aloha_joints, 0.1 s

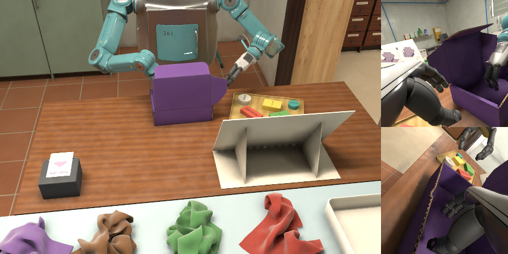R joints 62 22 -49 94 71 -80 -26, 503 -31 880, -1 0 -100, 17 99 0, 56, tips 15 12 124, 21 82 125, 4 83 125. L joints 24 45 -3 124 72 -62 20, 490 195 968, 10 -59 -80, -91 28 -31, 50, tips 15 -14 124, 21 -79 125, 4 -79 126. Torso joints 247. Base. Camera 1879 -30 1866, -77 4 -63, 5 100 0
[0.420, 0.777, -0.048, 2.161, 1.256, -1.087, 0.356, 0.52, 0.015, -0.014, 0.124, 0.021, -0.079, 0.125, 0.004, -0.079, 0.126, 1.089, 0.376, -0.860, 1.646, 1.238, -1.393, -0.453, 0.58, 0.015, 0.012, 0.124, 0.021, 0.082, 0.125, 0.004, 0.083, 0.125, 0.247, 0.000, 0.000, 0.000]

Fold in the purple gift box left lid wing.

[0.464, 0.728, -0.051, 2.041, 1.270, -1.065, 0.409, 0.52, 0.015, -0.014, 0.124, 0.021, -0.079, 0.125, 0.004, -0.079, 0.126, 1.049, 0.372, -0.875, 1.610, 1.212, -1.342, -0.500, 0.58, 0.015, 0.011, 0.124, 0.021, 0.082, 0.125, 0.004, 0.083, 0.125, 0.247, 0.000, 0.000, 0.001]
